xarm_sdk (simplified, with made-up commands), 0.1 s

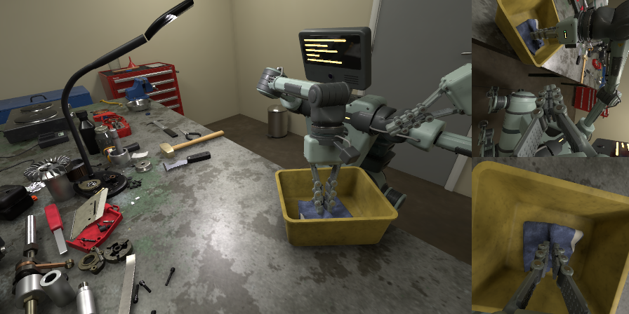R 541 258 936, 13 16 -98, 78 -62 0, 6. L 346 293 1077, 40 -65 -64, 34 -55 76, 0. Camera 928 491 1316, -49 -72 -49, -80 60 -8
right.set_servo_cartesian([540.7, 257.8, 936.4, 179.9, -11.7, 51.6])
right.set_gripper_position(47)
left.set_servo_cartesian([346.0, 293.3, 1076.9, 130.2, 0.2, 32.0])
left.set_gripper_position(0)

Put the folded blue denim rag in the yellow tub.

right.set_servo_cartesian([540.5, 258.5, 928.8, 179.9, -11.4, 51.5])
right.set_gripper_position(38)
left.set_servo_cartesian([345.9, 293.5, 1077.0, 130.1, 0.2, 32.0])
left.set_gripper_position(2)
